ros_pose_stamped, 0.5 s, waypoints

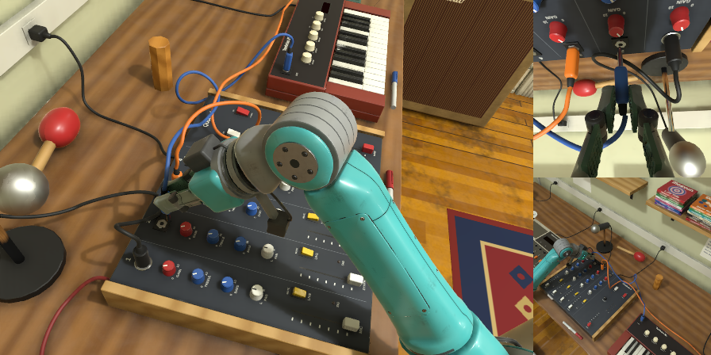R 953 -191 143, 67 -6 -74, 9 100 0, 14. Camera 808 95 576, 6 -64 -77, -97 -23 12
pose: {position: {x: 0.9532, y: -0.1911, z: 0.1426}, orientation: {x: 0.040, y: 0.932, z: -0.016, w: 0.359}}
gripper: {position: 0.0141}

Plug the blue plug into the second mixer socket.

pose: {position: {x: 0.9640, y: -0.1899, z: 0.1395}, orientation: {x: 0.042, y: 0.931, z: -0.015, w: 0.361}}
gripper: {position: 0.0000}
